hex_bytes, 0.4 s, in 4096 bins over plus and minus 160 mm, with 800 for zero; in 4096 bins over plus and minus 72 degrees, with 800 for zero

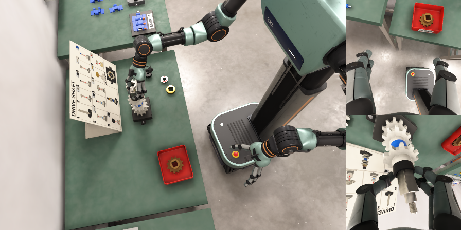R -253 968 525, -31 80 -52, 71 -17 -68, 34, tips 0 -26 145, 12 29 147, -12 20 145. L 198 952 186, -47 87 -16, -32 0 95, 126, tips 0 75 145, 12 -74 147, -12 -74 147. Base. Camera 1155, -7 92 39, 100 7 0

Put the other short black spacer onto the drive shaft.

7ED8067FA800800800B6A80079481280089C81980081B7FF800800800800800800000800800800800800800800800800800800800
